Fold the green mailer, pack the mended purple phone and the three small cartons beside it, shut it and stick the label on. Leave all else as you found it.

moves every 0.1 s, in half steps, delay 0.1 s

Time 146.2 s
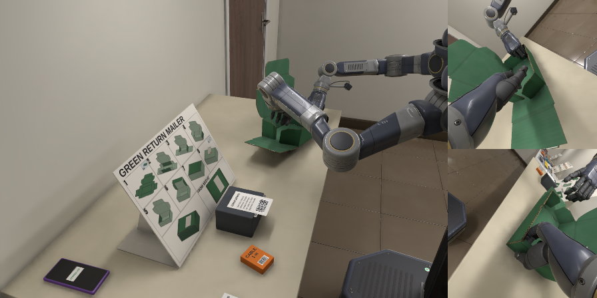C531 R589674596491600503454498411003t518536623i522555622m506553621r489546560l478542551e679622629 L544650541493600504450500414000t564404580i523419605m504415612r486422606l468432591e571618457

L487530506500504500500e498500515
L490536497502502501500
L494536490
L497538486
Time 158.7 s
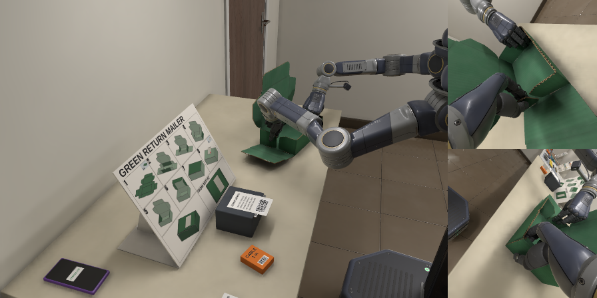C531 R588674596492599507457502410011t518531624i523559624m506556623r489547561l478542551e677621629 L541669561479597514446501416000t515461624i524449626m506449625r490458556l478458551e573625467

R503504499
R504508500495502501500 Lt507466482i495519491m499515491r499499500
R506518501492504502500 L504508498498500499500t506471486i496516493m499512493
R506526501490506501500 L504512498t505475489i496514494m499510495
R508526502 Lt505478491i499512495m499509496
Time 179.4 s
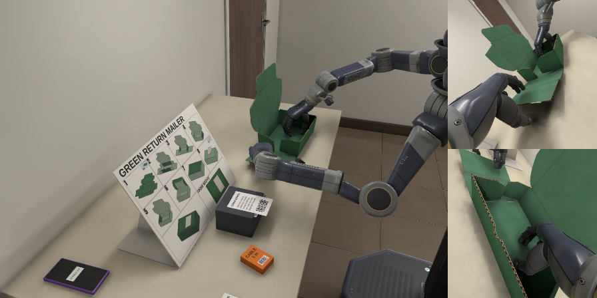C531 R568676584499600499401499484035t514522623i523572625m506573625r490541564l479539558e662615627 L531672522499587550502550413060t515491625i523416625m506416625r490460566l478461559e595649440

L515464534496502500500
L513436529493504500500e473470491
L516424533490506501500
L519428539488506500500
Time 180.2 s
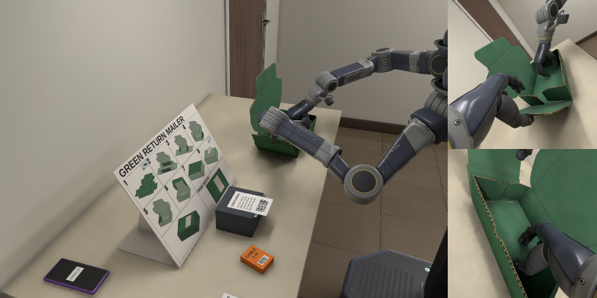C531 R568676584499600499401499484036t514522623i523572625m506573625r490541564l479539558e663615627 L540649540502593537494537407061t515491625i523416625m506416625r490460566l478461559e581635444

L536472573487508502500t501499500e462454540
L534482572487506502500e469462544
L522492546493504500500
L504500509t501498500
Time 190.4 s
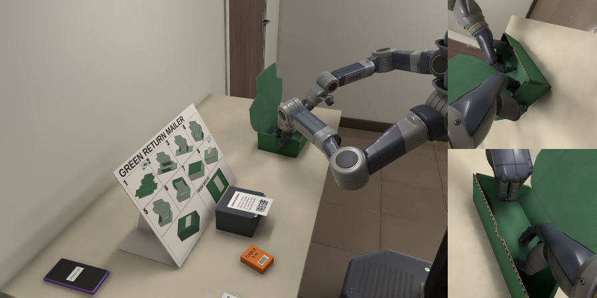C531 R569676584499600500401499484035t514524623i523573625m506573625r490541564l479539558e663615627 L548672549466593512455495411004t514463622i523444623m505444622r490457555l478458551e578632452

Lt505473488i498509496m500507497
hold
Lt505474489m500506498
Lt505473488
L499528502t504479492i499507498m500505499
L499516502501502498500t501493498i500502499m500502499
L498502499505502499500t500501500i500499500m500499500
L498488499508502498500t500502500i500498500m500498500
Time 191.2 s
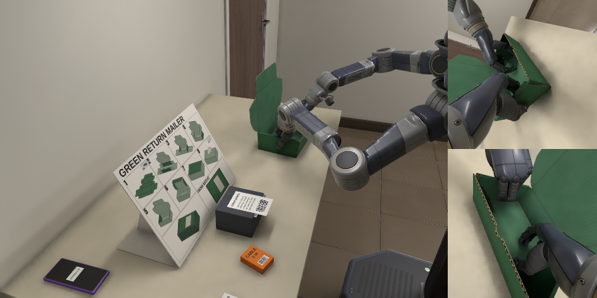C531 R569676584499600500401499484035t514523623i523573625m506573625r490541564l479539558e663615627 L548672549466593513454496411005t513464623i522444623m506444622r490457555l478458551e578632451

R507526500 L498470499508502498500t500499500i499500500m500500499
R509504501t501496501i501503500m500502500r500499501l500500501 L501446498501500491500t500500499i500499500m500499500
R509476501t500494501i501505500m500504501 L504430498493500484500t500504499i500496500m500496500e474452512
R504440500t500493500i500505500m500505500r500500502 L505422499491500480500t501515500i501485501m500484502r500503503l500500503e470444519
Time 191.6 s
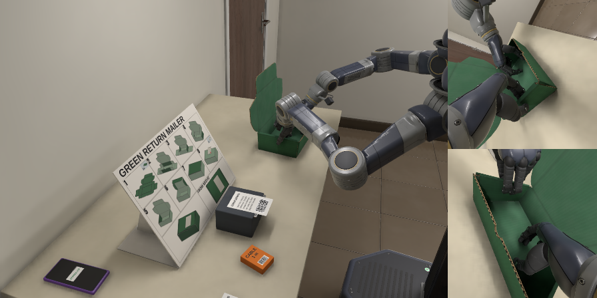C531 R569675585500600500401500484041t515519624i524575625m506575625r490540565l479539559e663614627 L548662549473595514453500412010t514466623i522441623m506441622r490457556l478458551e576628451

R504412500m500504500r500500501 L508426495491498480500t501509501i501492501m500491502r500502506l501502505e475450522
R509410505t500495500i500504500m500504500 L503448490496486484500t501512501i501487501m500487502r500500505l500501503e488470509
R511416516501500503500i500503500m500503500 L497472486499474486500t501505501i501494501m500494502r500500503l501502504
R517426534500502504500t500492500i500508500m500508500 L493484484501470487500t500511501i501487501m500488501r500500502
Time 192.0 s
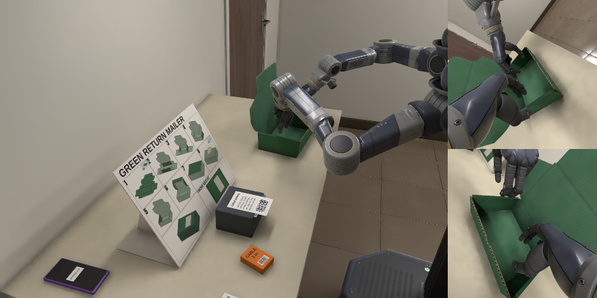C531 R570656586499600500401499484052t515513624i524580625m506580625r490540566l479539559e665604630 L548650547485598508463502407039t515480624i523426625m506426625r490459561l478460555e573621452

R526438550499504506500t500497500i500503500m500503500e550480518 L495484485502468489500t500503501i500497501m500497501r500500502l501502503
R531448561498502508500t500490500i500510500m500510500e555482517 L497484486502468489500t500510500i500491500m500491500r500500502l500500502
R532456563498502508500t500490500i500510500m500510500 L497484486502470489500t500503500i500498500m500498500r500500502l500500502
R521474538 L495484485502470489500t500510500i500490500m500490500r500500502
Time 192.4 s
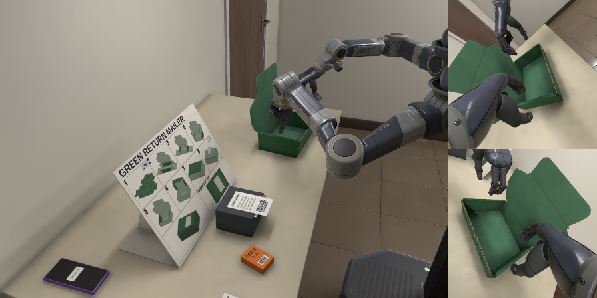C531 R576644599493600499401493487073t515503624i524591625m506591625r490540566l479539559e678601633 L547647544492599507486505401057t515489624i524417626m506417625r490459564l479461559e573621448

R507492511 L495484485502468489500t500503500i500498500m500498500e504490481
Rm500501500 L493486484502468489500t500510500i500490500m500490500r500501501
L493486484502472489500r500501501
L499490490501482494500m500493500
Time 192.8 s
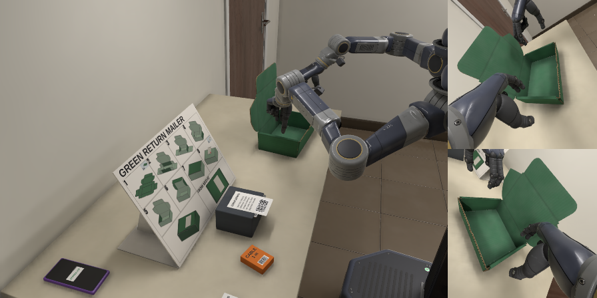C531 R577643600493600499401493487080t515499624i524594625m506595625r490540566l479539559e679601634 L546643541499600507510507401075t515498625i524408626m506408626r490460566l479461560e574620444

L502496497501494498500
R503498499
hold
hold
hold
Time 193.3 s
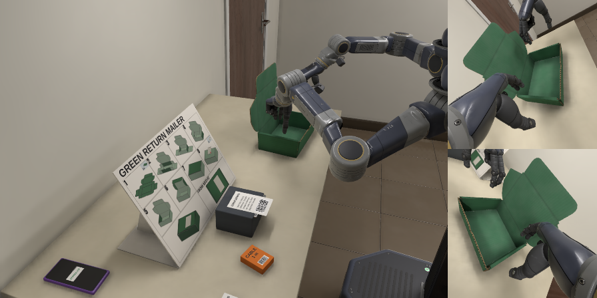C531 R577643601493600499401493487081t515499624i524594625m506595625r490540566l479539559e679600634 L546643541499600507513507401079t514500624i524406626m506406625r490460566l479461560e574620444

L502498497
R504500498 L503498495
hold
hold
R503498499
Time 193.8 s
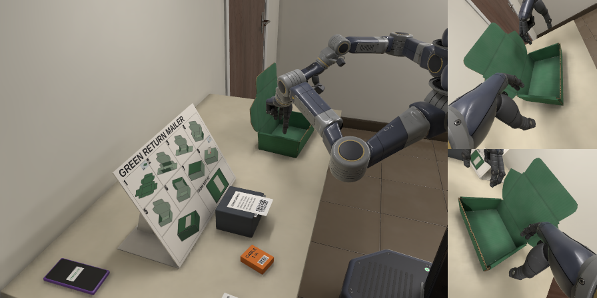C531 R577643600493600499401493487081t515499624i524594625m506595625r490540566l479539559e679600634 L546643541499600507513507401079t514500624i524406626m506406625r490460566l479461560e574620443

hold
R513486498501504503500 L513484494
R537458496500508504500 L535454484
R559436495500512507500 L553430473e499468474
R564432494500514507500 L558422469
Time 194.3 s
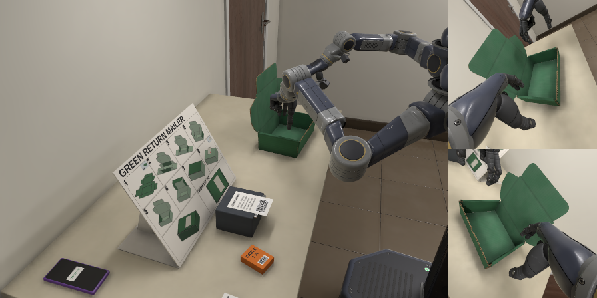C531 R584635600490599499401490492081t515499624i524594625m506595625r490540566l479539559e686597634 L552634538499600507513507401079t514500624i524406626m506406625r490460566l479461560e574616440

R563432496500512507500 L557422471
R559432495499512506500e555468498 L553424473
R559434495499514506500e557464494 L543440479
R561434495500514504500 L523472488
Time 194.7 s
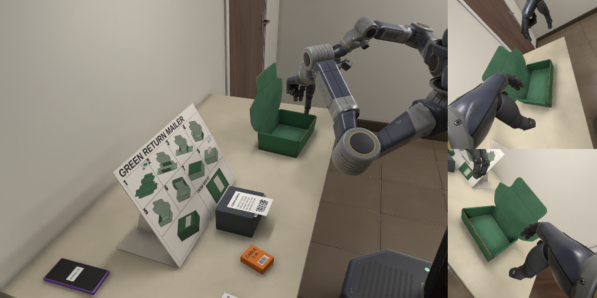C531 R597620599484599501401484503081t515499624i524594625m506595625r490540566l479539559e700590634 L563618532499600507513507401079t514500624i524406626m506406625r490460566l479461560e574608436

R562432493499512506500 L508494495
R560432494500512507500
R547446495500510504500
R525472496
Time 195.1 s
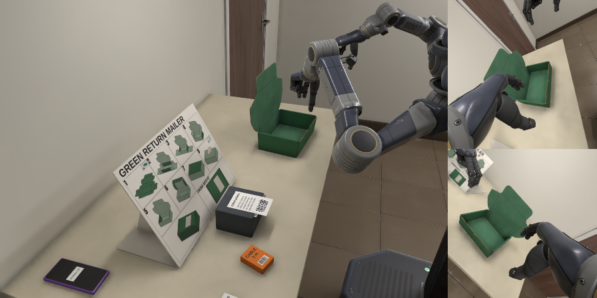C531 R609606598479598503403479512081t515499624i524594625m506595625r490540566l479539559e710586631 L564618531499600507513507401079t514500624i524406626m506406625r490460566l479461560e574608436

Re507490497
R500500500500500500500
hold
hold
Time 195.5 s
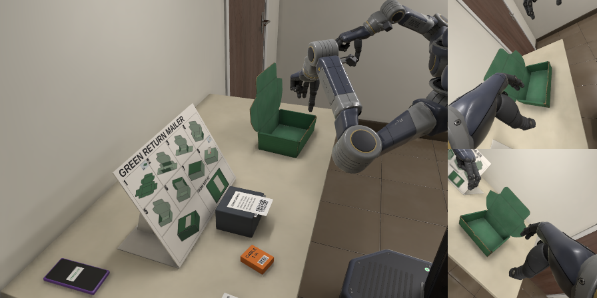C531 R610605598479598502403479512081t515499624i524594625m506595625r490540566l479539559e712585630 L564618531499600507513507401079t514500624i524406626m506406625r490460566l479461560e574608436

hold
hold
R501498498 L501498498
L501496498
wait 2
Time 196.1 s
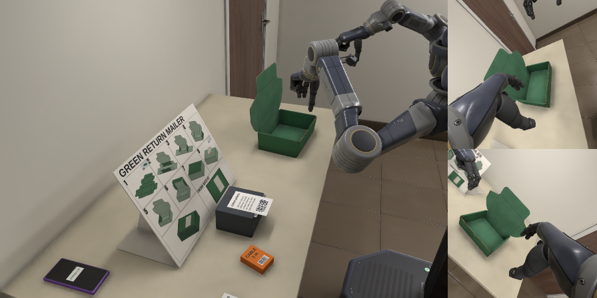C531 R610605598479598502403479512081t515499624i524594625m506595625r490540566l479539559e712585630 L564618531499600507513507401079t514500624i524406626m506406625r490460566l479461560e574608436

L503500499
hold
Re489520507
Re474540512
Re468542511
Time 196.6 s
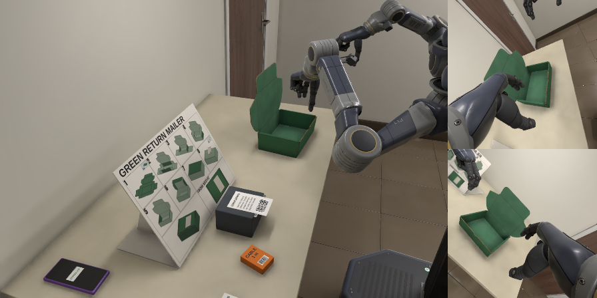C531 R610605598479598502403479512081t515499624i524594625m506595625r490540566l479539559e709589632 L564617531499600507513507401079t514500624i524406626m506406625r490460566l479461560e574608436

hold
hold
hold
hold
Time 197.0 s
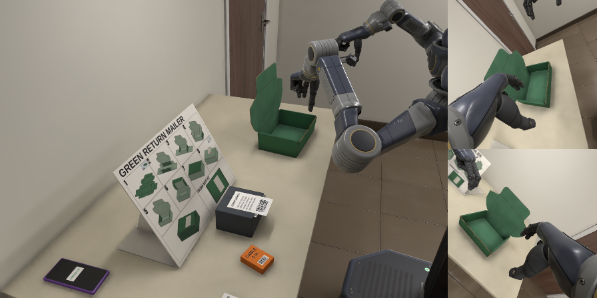C531 R610605598479598502403479512081t515499624i524594625m506595625r490540566l479539559e707592632 L564618531499600507513507401079t514500624i524406626m506406625r490460566l479461560e574608436

hold
hold
B500501500
B502505500
B504511500
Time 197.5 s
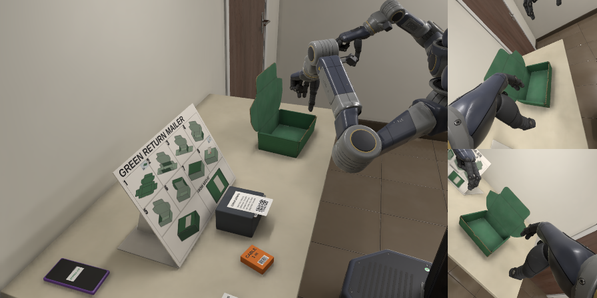C531 R609605598479598502403479512081t515499624i524594625m506595625r490540566l479539559e706592632 L563617531499600507513507401079t514500624i524406626m506406625r490460566l479461560e574608436

B506518500
B507523500
B509528500
B511533501
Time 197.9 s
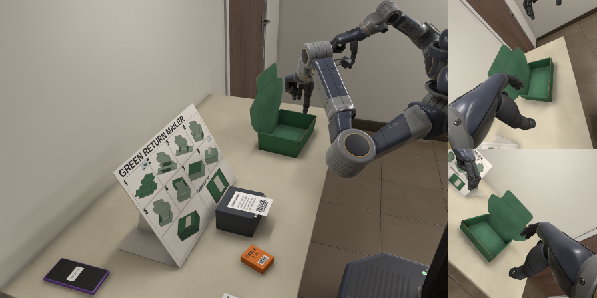C531 R602605590479598502403479512081t515499624i524594625m506595625r490540566l479539559e699591625 L556618524499600507513507401079t514500624i524406626m506406625r490460566l479461560e566608428

B512538501
B513542500
B515546500
B517550501
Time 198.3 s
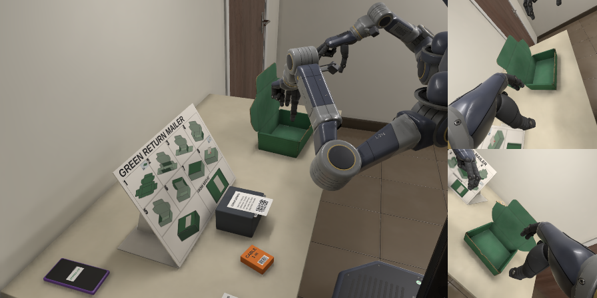C531 R588605577479598502403479512081t515499624i524594625m506595625r490540566l479539559e685592611 L542617510499600507513507401079t514500624i524406626m506406625r490460566l479461560e553608415

B518554501
B519558500
B519561500
B520563501
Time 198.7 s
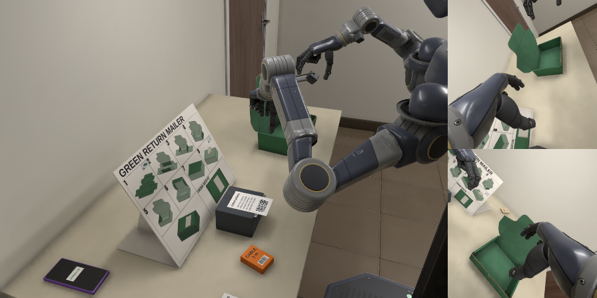C531 R569605558479598502403479512081t515499624i524594625m506595625r490540566l479539559e666592592 L523618491499600507513507401079t514500624i524406626m506406625r490460566l479461560e534608396

B521565501
B522567500
B522568500
B522568501
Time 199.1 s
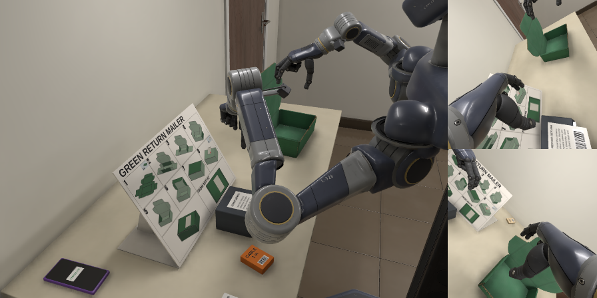C531 R550605538479598502403479512081t515499624i524594625m506595625r490540566l479539559e650592576 L504617472499600507513507401079t514500624i524406626m506406625r490460566l479461560e518608379

B522569501
B523569501
B522568501
B522567501
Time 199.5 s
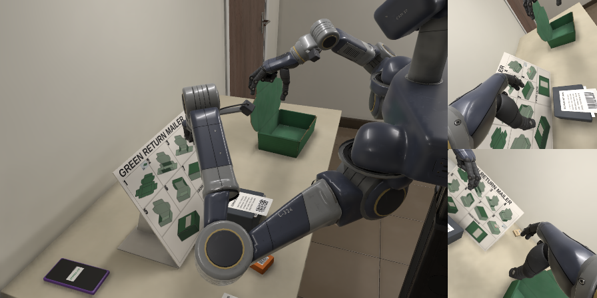C531 R524605512479598502403479511081t515499624i524594625m506595625r490540566l479539559e621592548 L479618446499600507513507401079t514500624i524406626m506406625r490460566l479461560e490608350

B521566500
B521563500
B520561500
B519558501
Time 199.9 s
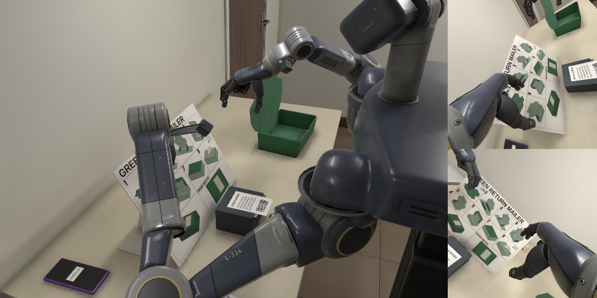C531 R503605491479598502403479511081t515499624i524594625m506595625r490540566l479539559e600592527 L457618424499600507514507401079t514500624i524406626m506406625r490460566l479461560e469608329

B518555501
B517551501
B515548500
B514544500
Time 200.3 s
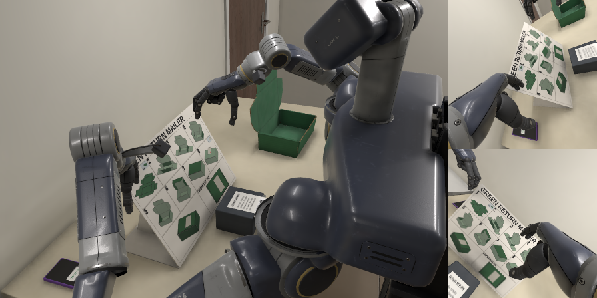C531 R487605476480598502403479511081t515499624i524594625m506595625r490540566l479539559e587592513 L442618409499600507514507401079t514500624i524406626m506406625r490460566l479461560e456608316

B513539500
B511534500
B509529500
B507523501
